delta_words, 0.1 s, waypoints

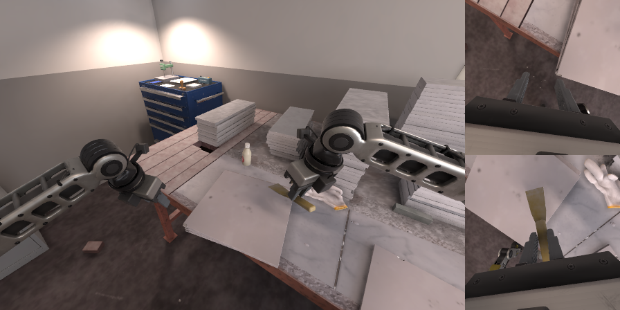R 167 337 327, -10 97 24, 91 0 41, 18. L -215 385 347, 12 93 35, 95 0 -32, 49. Base. Head -9 34. Camera 1337, 0 56 83, 100 0 0

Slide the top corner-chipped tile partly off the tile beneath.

R right 1 tipaway 0 close 18 L right 33 down 25 away 48 tipaway 2 cw 7 tipright 1 close 21 B500500500
